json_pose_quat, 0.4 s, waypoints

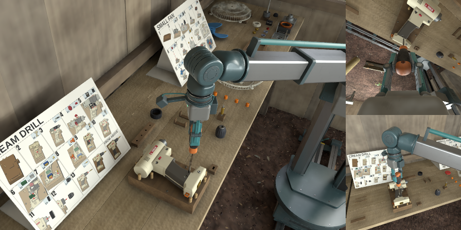R 743 -487 274, 0 0 -100, -86 -51 0, 31. Base. Camera 1345 -275 920, -67 -31 -67, -46 89 5
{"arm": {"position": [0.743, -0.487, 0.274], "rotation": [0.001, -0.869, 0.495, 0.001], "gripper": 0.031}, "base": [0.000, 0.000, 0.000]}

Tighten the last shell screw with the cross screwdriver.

{"arm": {"position": [0.731, -0.477, 0.274], "rotation": [0.000, -1.000, 0.030, 0.001], "gripper": 0.022}}
